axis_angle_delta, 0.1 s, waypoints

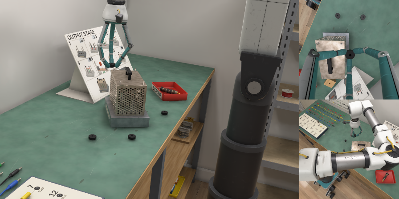R 477 -177 228, 0 0 -100, 100 5 0, 19, tips 0 -14 198, 15 9 199, -13 9 199. Base. Camera 8 906 560, 27 -89 -36, -94 -32 9

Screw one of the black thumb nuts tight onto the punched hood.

position: 3.3 -8.5 0.0; rotation: 0.00 -0.06 1.00 4.9; gripper: 0.4; thumb: 0.0 1.3 -0.4; index: -2.2 -1.1 -0.8; middle: 2.0 -1.0 -0.7
base: 0.0 0.0 0.0
